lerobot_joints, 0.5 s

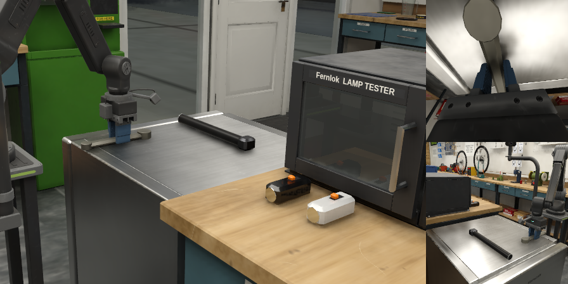R joints -22 32 116 0 32 22, 375 100 18, 0 0 -100, 0 -100 0, 25. Camera -291 -1108 457, 60 74 -31, 78 -62 3
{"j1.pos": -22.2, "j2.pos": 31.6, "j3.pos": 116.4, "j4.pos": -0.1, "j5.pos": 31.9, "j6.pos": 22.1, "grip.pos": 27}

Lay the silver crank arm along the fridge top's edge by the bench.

{"j1.pos": -13.4, "j2.pos": 26.2, "j3.pos": 115.3, "j4.pos": -0.1, "j5.pos": 38.4, "j6.pos": 13.3, "grip.pos": 0}
